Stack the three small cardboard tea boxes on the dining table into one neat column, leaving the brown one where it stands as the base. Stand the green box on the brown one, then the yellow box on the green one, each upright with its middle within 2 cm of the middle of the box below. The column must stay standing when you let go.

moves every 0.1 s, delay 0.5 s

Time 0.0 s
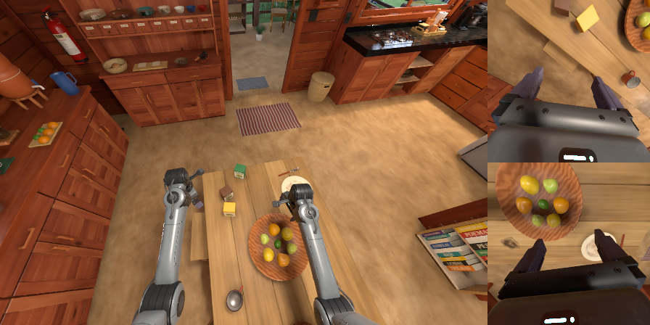C556 R553702311497600501462498592094e562655220 L440687322505600504562500422094e444645231

hold
B500504501
B500515504
B501529507
B501542510
B501552512
B501558514
B501559515
B501557514
B500551512
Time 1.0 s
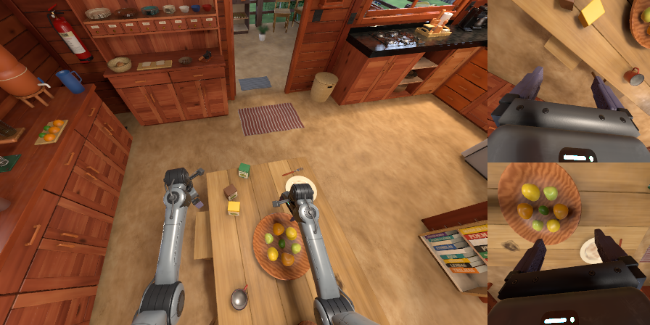C556 R547704314497600501460498592094e557657223 L434689323504600504563500423094e439646232

B500541510
B501528507
B501514504
B503503502
B509498502
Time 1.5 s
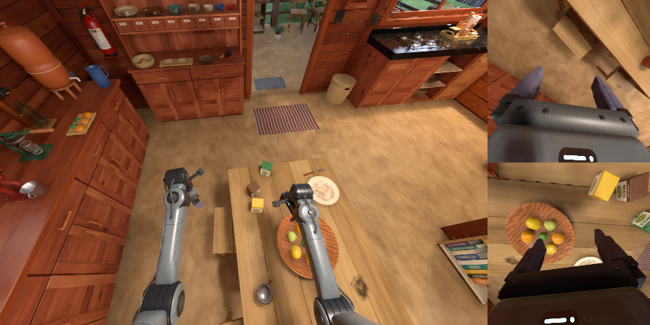C556 R548700314497600501460498591094e560653223 L436686322504600504564500423094e442643231

B519496504
B529496507
B539495509
B547494511
B553494513
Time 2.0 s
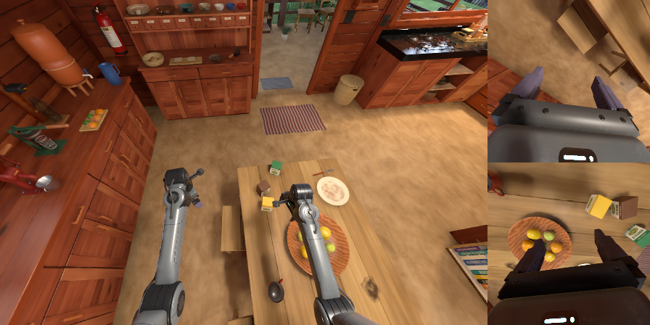C557 R555702314497600501460498592094e566655224 L443688323505600504563500423094e447645232

B558493514
B562493515
B566492516
B567492517
B567492517
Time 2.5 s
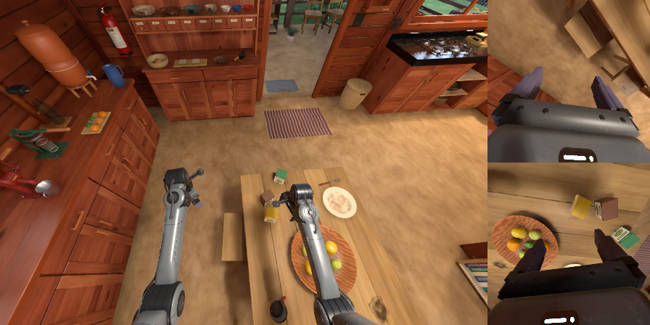C557 R550702314497600501460498591094e561655224 L438687323504600504564500423094e443645232

B566492516
B563492515
B559493514
B554493513
B547494511
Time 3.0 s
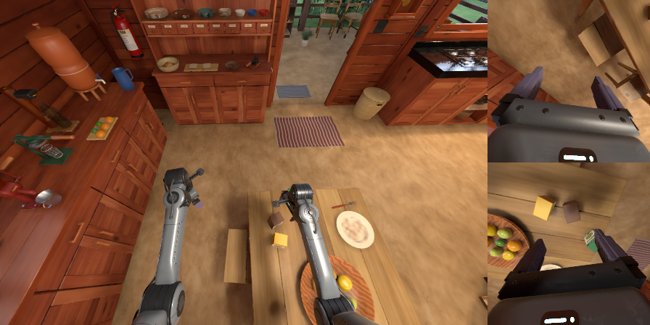C556 R552702321497600501460498592094e563655230 L440688330505600504563500422094e444645239

B539495509
B530496507
B521497506
B511498503
hold
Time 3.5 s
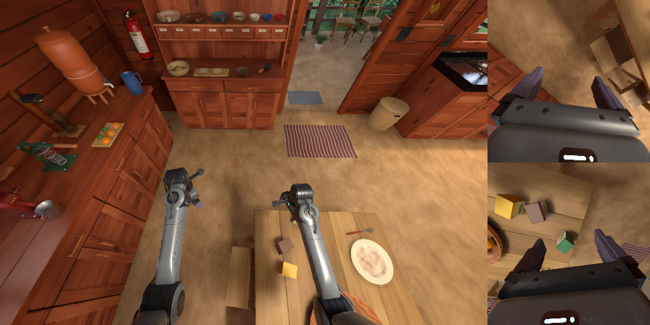C556 R553701317497600501461498592094e564654226 L441686327505600504563500422094e445644235

hold
hold
hold
hold
hold
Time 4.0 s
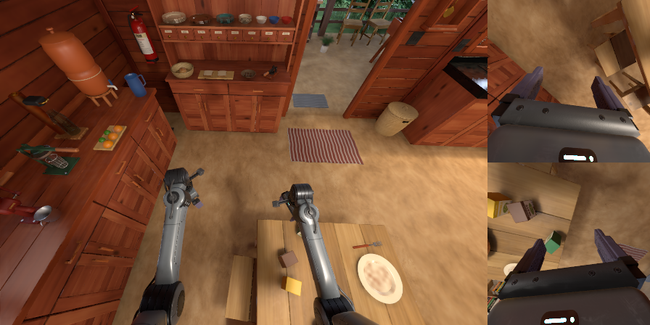C556 R556701314497600501460498592094e566654223 L443686323504600504563500423094e448644231

R505507496500498499500
R511515491501496497500
R520525484503492493500
R525531480505487491500
R528535478506485490500
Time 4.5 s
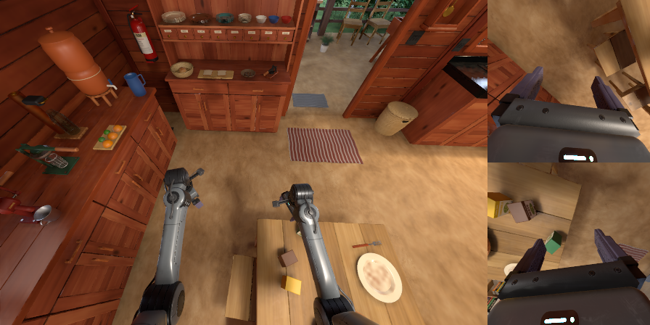C556 R556701313497600501460498592094e566654223 L443686323504600504563500423094e448644231

R528536478507485490500
R528536479507485490500
R527535479508485490500
R527534480509485491500
R527534479508485492500
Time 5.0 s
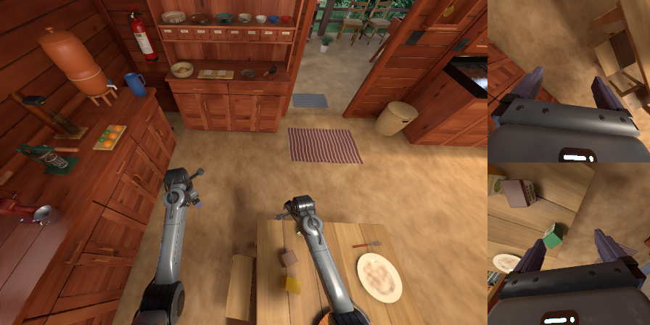C556 R566715305509599508444498583094e579653212 L443686323505600504563500423094e448644231

R524532481508486493500
R521529483508487494500e527486501
R516521487506491496500
R511513492503496498500
R504506496
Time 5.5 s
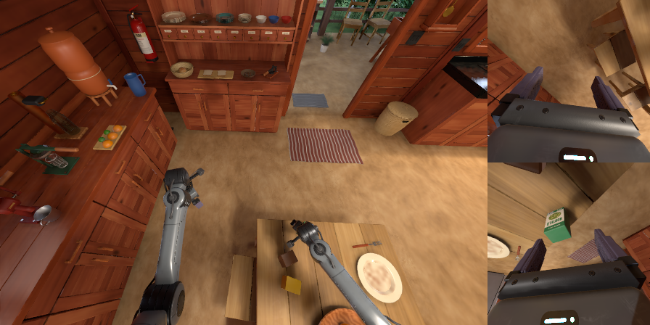C556 R582734294522594527422500563094e605645204 L443686323505600504563500423094e448644231

hold
hold
hold
R502506505
R506513510
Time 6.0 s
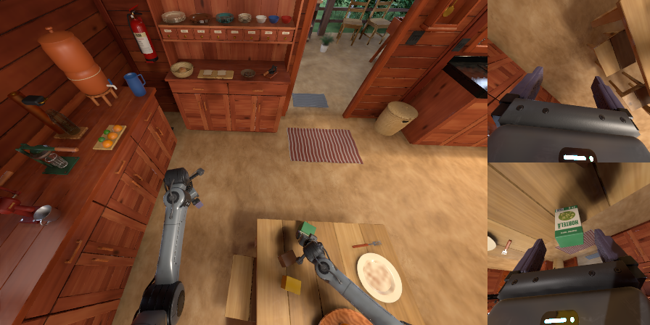C556 R589744288523589539414500552094e613641204 L443686323504600504563500423094e448644231

R510521516
R514528521
R514531524500499500500
R514530523
R512526519500500500500
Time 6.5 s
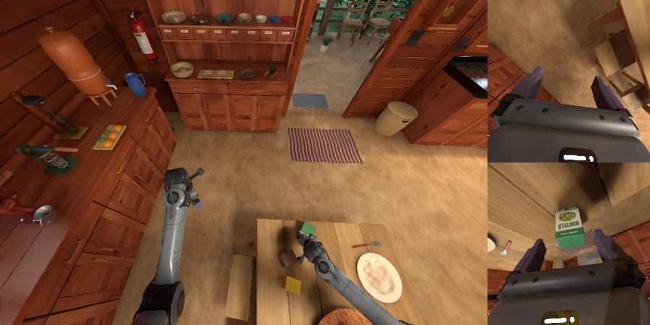C556 R590747290523589539415500552094e611642206 L443686323504600504563500423094e448644231

R510521515500500500488
R506514511500500500500
R504508507
hold
R501501500
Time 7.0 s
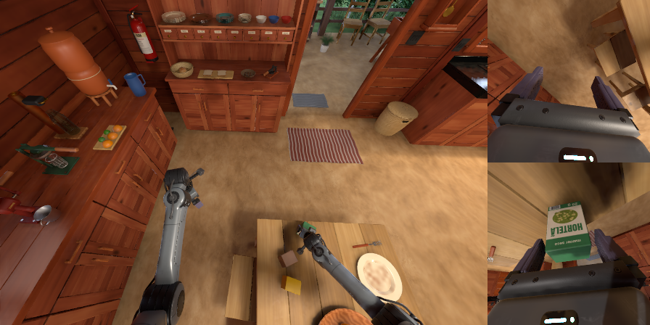C556 R598763302523589539414500551094e601648220 L443686323504600504563500423094e448644231

R501500500500500500493
hold
R500500500
hold
R500500500500500500496
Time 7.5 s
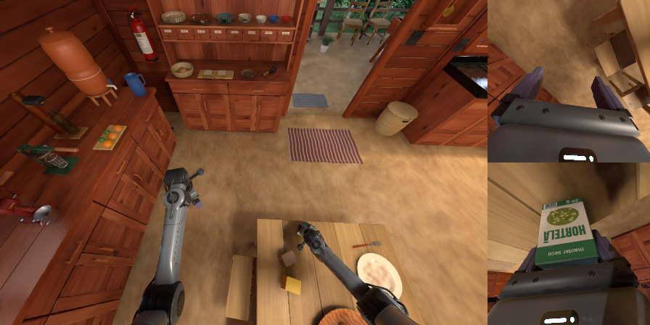C556 R600767305523589539414500551082e597649226 L443686323504600504563500423094e448644231

hold
hold
R500491500
R499480499500499500500e519494486
R496468495500493500500e531488478
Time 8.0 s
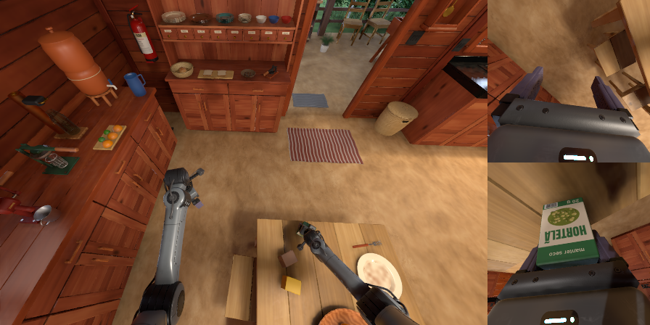C556 R600767305523589539414500551078e597649226 L443686323504600504563500423094e448644231

R489459490500486500500e538482473
R482458483500481500500e539478473
R476462478500478500500e537476477
R473465474500478500500
R471467472500478500500
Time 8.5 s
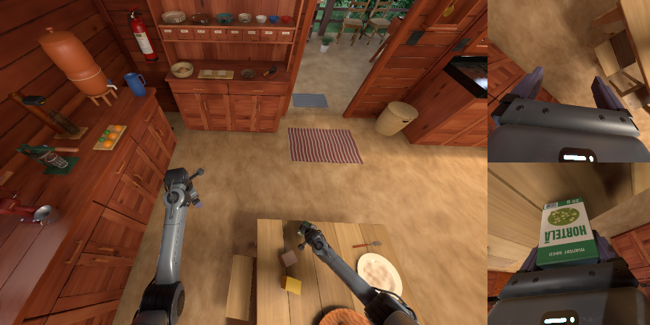C556 R599759304522589540412500548078e605646220 L443686323504600504563500423094e448644231

R470469471500477501500
R469471471500477501500
R468478468500478500500
R466487466500479500500
R467499466500481500500
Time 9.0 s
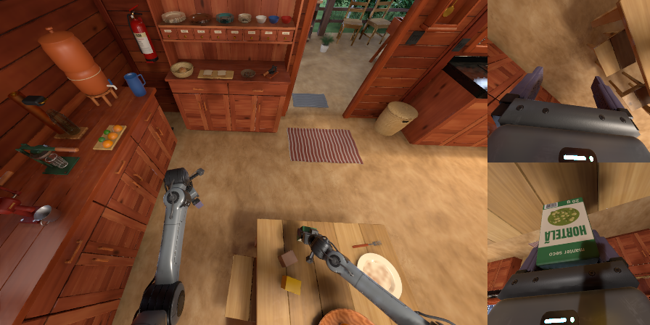C556 R586738292506589545401501511078e624633209 L443686323505600504563500423094e448644231

R472509471500484500500
R479512479500490501500
R487509487
R494504494500499500500
R499501498
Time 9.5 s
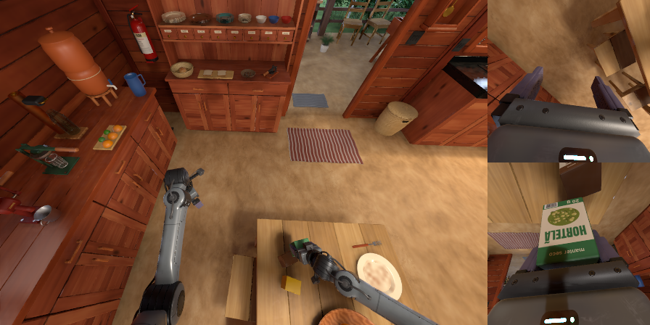C556 R569729274487589543404500471078e632625205 L443686323505600504563500423094e448644231

hold
hold
R500505500
R500509500
R499511499
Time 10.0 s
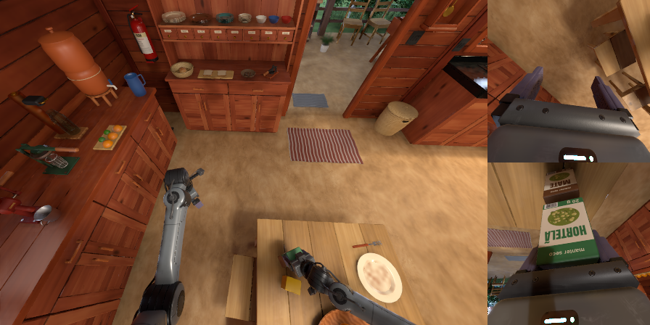C556 R562732267483589542408500462078e630627204 L443686323504600504563500423094e448644231

R500511499
R501510500
R500507500500500500516
hold
hold
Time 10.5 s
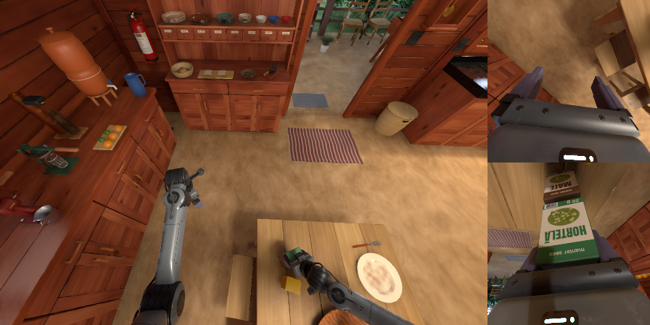C556 R562736267483589542408500462078e628629203 L443686323504600504563500423094e448644231

hold
hold
hold
hold
hold
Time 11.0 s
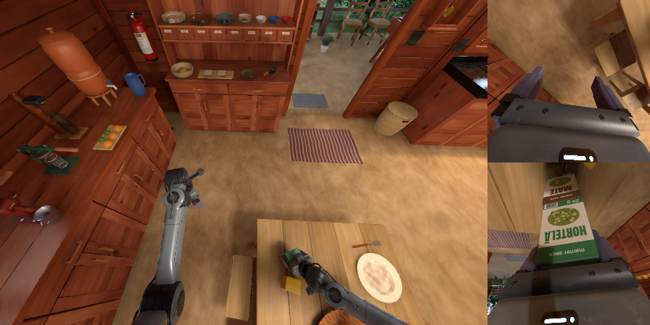C556 R562739267483589542408500462088e626630203 L443686323504600504563500423094e448644231

R503492494e508493501
R506482486
R510471476
R510465470500502500500
R508469465500509500500
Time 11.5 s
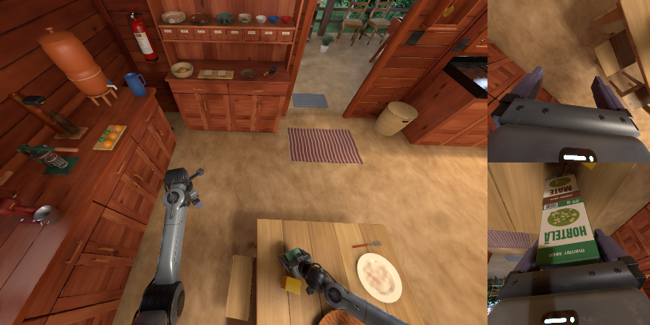C556 R562739267483589542408500462094e626630203 L443686323504600504563500423094e448644231

R503480462500516500500
R495502458500521500500
R490522458500523500500
R487532458501524500500
R488533459501524499500
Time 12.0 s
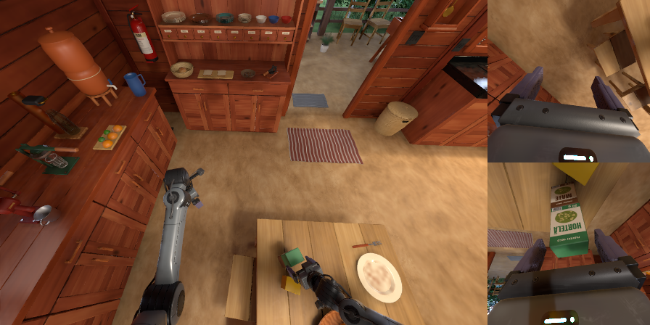C556 R567724254485589543406500467094e636618198 L443686323505600504563500423094e448644231

R489532460500522499500
R490529464500520500500
R492521474500514500500e469510488
R495514483500508500500
R499507492
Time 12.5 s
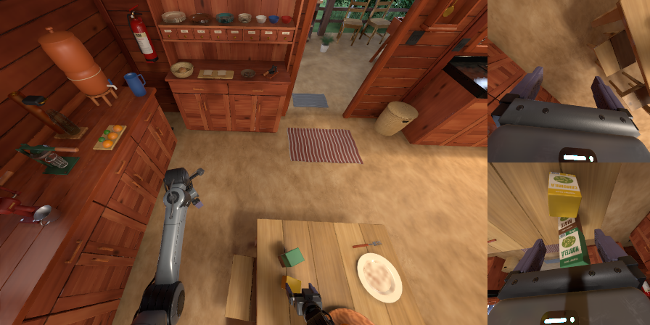C556 R563734231504589545400500509094e616627176 L443686323504600504563500423094e448644231

hold
R500500500
hold
R500501501
R502506505
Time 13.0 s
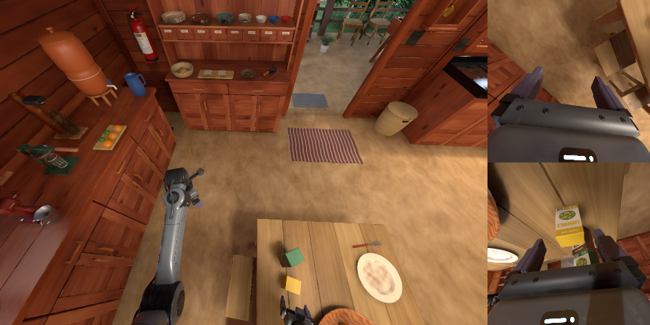C556 R559744219514589544405500531094e601632169 L443686323504600504563500423094e448644231

R504512511499500500500
R505520519
R507527524
R508531526
R508531526
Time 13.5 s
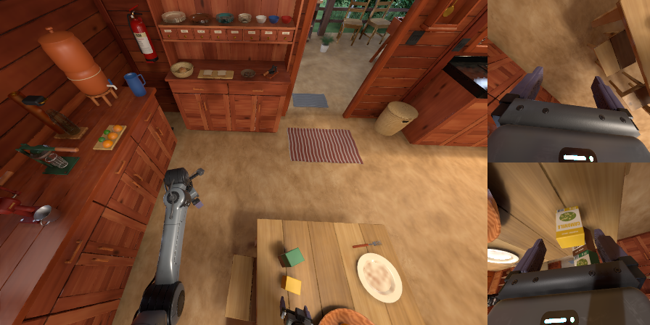C556 R559745219514589544405500531094e601632169 L443686323504600504563500423094e448644231

R508526522
R506520517500500500488
R504514511
R502509508
R501504503
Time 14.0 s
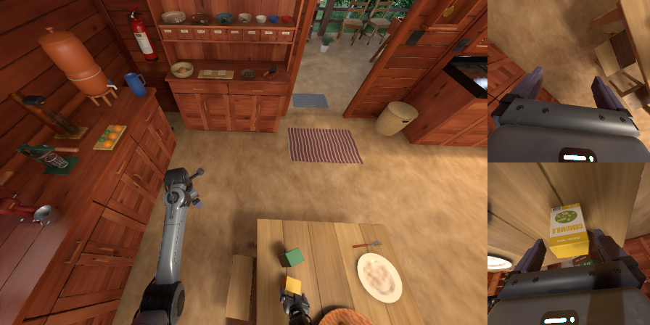C556 R563760232514589543405500531094e596640179 L443686323504600504563500423094e448644231

R501501501
hold
R500500500500500500493
hold
hold
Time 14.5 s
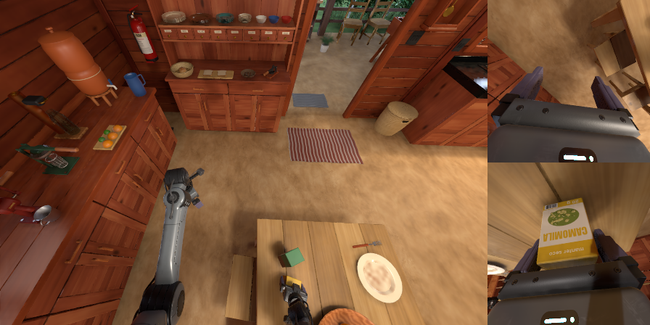C556 R565767238514589543405500531082e593644184 L443686323504600504563500423094e448644231

hold
R500500500500499500495
hold
hold
R500490500
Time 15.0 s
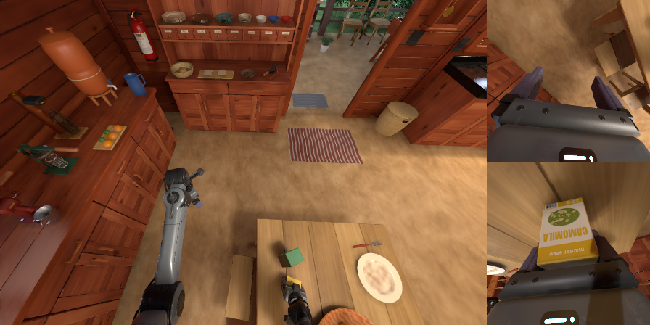C556 R565767238514589543405500531078e593644184 L443686323504600504563500423094e448644231

R500479500e516491494
R501465500500496500500
R499455501500491500500
R499450502500488500500
R498449503500486500500
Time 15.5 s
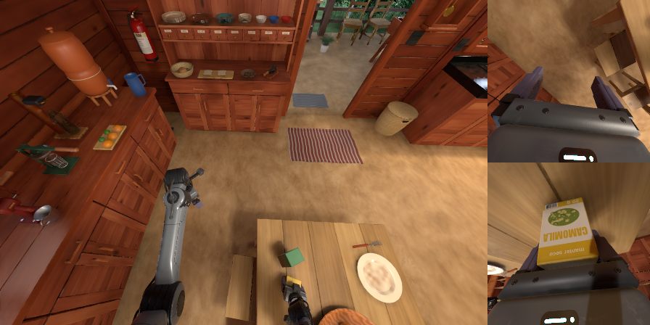C556 R565765238514589543405500530078e594643183 L443686323504600504563500423094e448644231

R498448503500486500500
R498448503500486500500e537474506
R498449504501486500500e536474510
R499449505501486500500
R498450509500485500500
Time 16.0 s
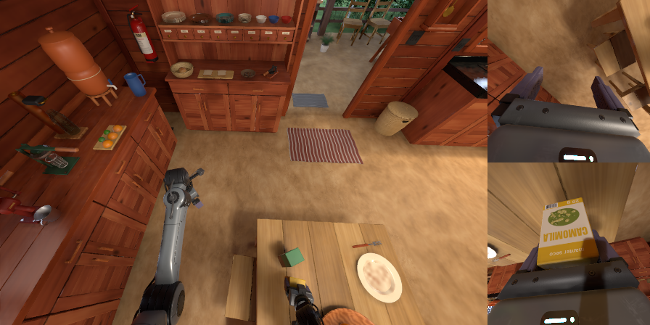C556 R565742238506589544401500514078e613631179 L443686323504600504563500423094e448644231

R498454516500485500500
R498466530500486500500
R498479542501486500500
R497491547501487500500
R498499543500490500500
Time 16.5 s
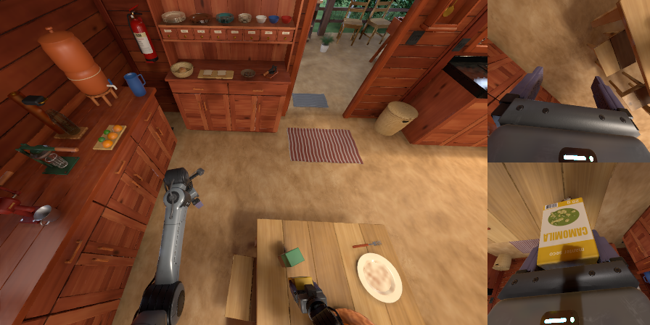C556 R564713241494589544401500487078e632616185 L443686323504600504563500423094e448644231

R499501532499494500500
R500501521
R500501509
hold
R500500500
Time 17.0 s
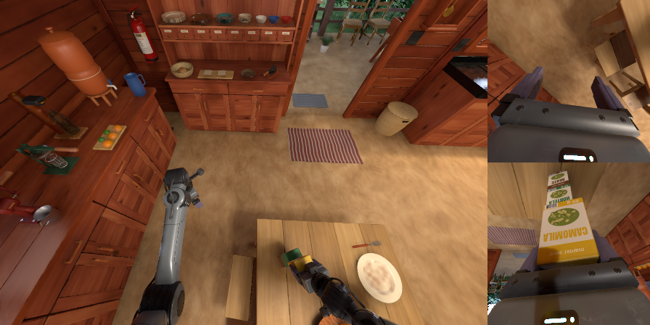C556 R562703261484589542407501464078e642610205 L443686323504600504563500423094e448644231

hold
R500501500
R500504500
R499508500501499500500
R499511499
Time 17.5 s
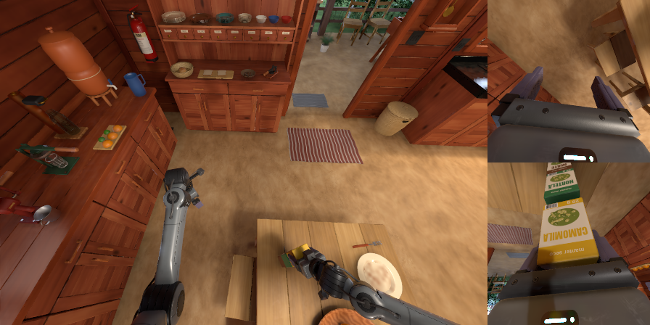C556 R562703267483589541407500462078e642611209 L443686323504600504563500423094e448644231

R499512499
R500509500500500501500
R500506500500500501516
hold
hold
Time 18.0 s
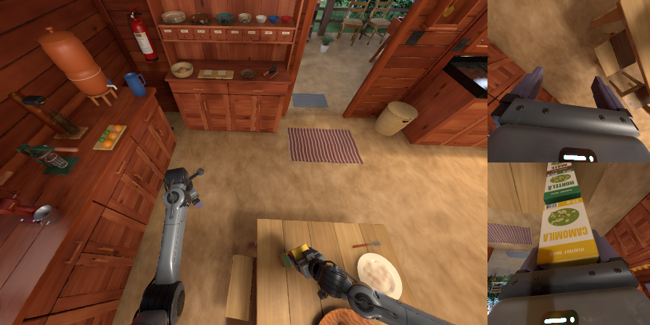C556 R562707267483589542408501461078e641613208 L443686323504600504563500423094e448644231

hold
hold
hold
hold
hold
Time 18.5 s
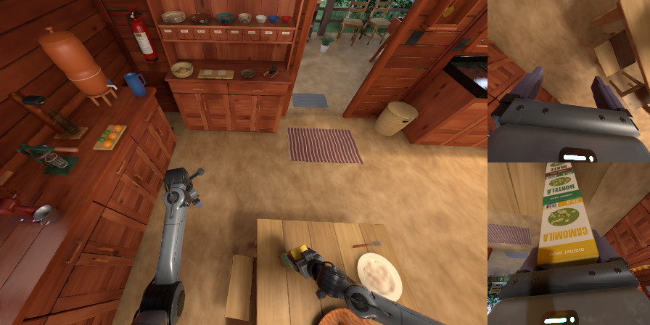C556 R562709267482589542408500461081e640614207 L443686323504600504563500423094e448644231

R503498493
R507496484
R512494473
R515491464
R516490460
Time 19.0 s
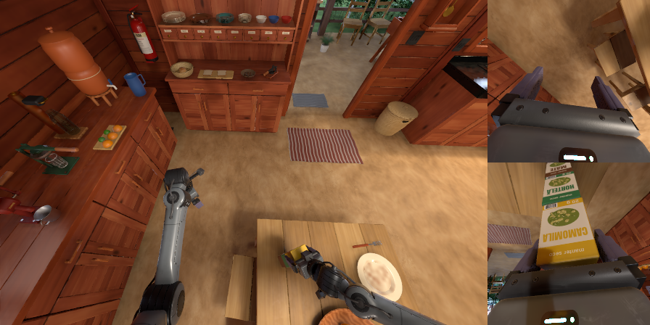C556 R562709267482589542408500461094e640614207 L443686323504600504563500423094e448644231

R517490460e511475501
R516490463e510478511
R514491468e507484512
R510494476e504491509
R506497485e501496504
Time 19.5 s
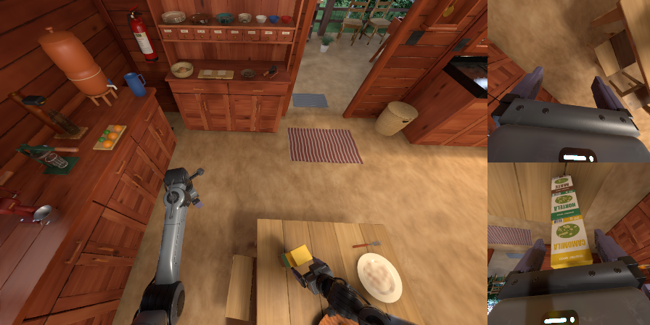C556 R568705251482589542408500461094e645603203 L443686323505600504563500423094e448644231

R503498494e501497501
R501500498e500500501
hold
hold
hold
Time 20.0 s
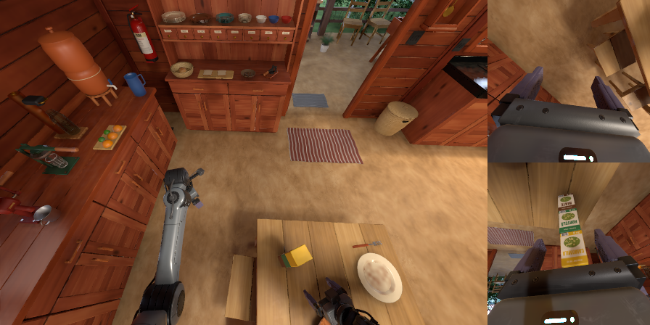C556 R575701236482589542408500461094e649595208 L443686323505600504563500423094e448644231

hold
hold
hold
hold
hold
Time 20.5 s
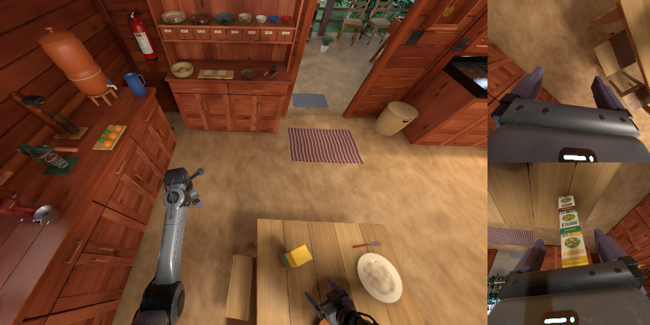C556 R575701236482589542408500461094e649595209 L443686323504600504563500423094e448644231

hold
hold
hold
hold
hold
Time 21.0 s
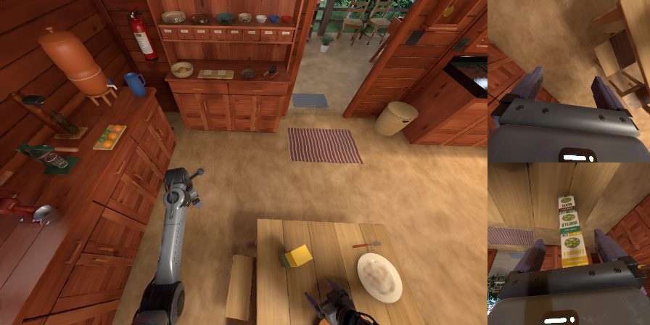C556 R575701236482589542408500461094e649595209 L443686323504600504563500423094e448644231

hold
hold
hold
hold
hold
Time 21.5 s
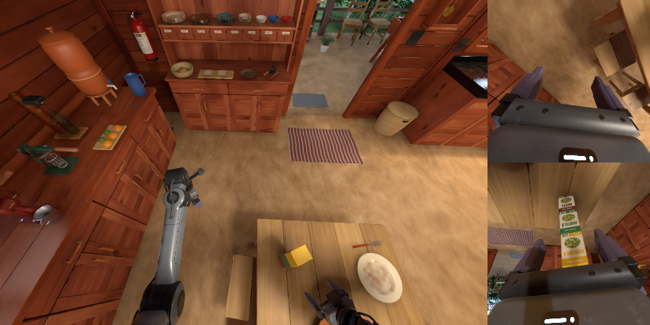C556 R575701236482589542408500461094e649595209 L443686323504600504563500423094e448644231

done
